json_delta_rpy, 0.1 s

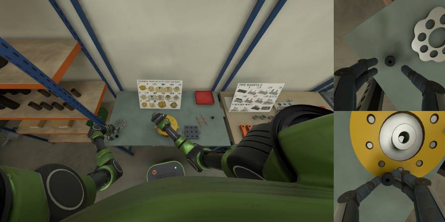R 498 -4 907, -1 -1 -100, -97 -24 1, 20, tips 0 -24 144, 12 13 147, -12 13 147. L 479 381 871, -3 3 -100, 71 -70 -5, 48, tips 0 33 145, 12 -32 146, -12 -32 146. Base. Head -11 60. Camera 99 -10 1828, 49 -9 -87, -19 -98 0

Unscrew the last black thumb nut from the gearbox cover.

{"right": {"position": {"x": 1.1, "y": 0.0, "z": -0.4}, "rotation": {"roll": 0.2, "pitch": -0.2, "yaw": 0.3}, "grip": 0.20, "thumb": {"thumb_x": 0.0, "thumb_y": -1.9, "thumb_z": 0.4}, "index": {"index_x": 0.0, "index_y": 1.4, "index_z": 0.3}, "middle": {"middle_x": 0.0, "middle_y": 2.2, "middle_z": 0.2}}}
